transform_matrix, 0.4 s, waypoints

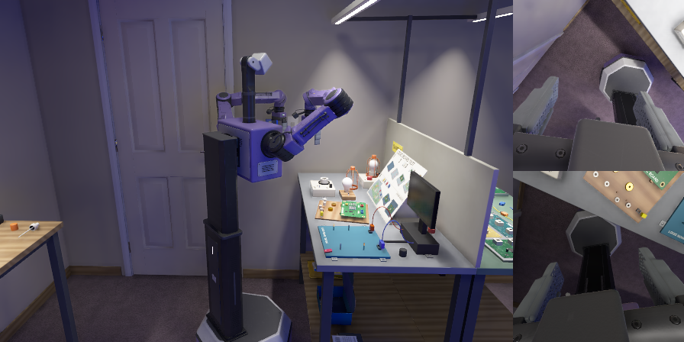R 346 -97 360, 0 0 -100, 0 -100 0, 94. L 470 351 324, 0 0 -100, 0 -100 0, 94. Base. Camera -794 -1435 731, 50 82 -29, 85 -53 -1
right matrix: 1.000 -0.002 0.000 0.346 -0.002 -1.000 0.001 -0.097 0.000 -0.001 -1.000 0.360; gripper: 0.094
left matrix: 1.000 0.000 0.000 0.470 0.000 -1.000 0.000 0.351 0.000 0.000 -1.000 0.324; gripper: 0.094
base: 0.000 0.000 0.000

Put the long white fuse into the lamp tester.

right matrix: 0.907 -0.421 0.000 0.391 -0.421 -0.907 0.000 -0.103 0.000 0.000 -1.000 0.316; gripper: 0.020
left matrix: 1.000 -0.001 0.000 0.470 -0.001 -1.000 0.000 0.351 0.000 0.000 -1.000 0.324
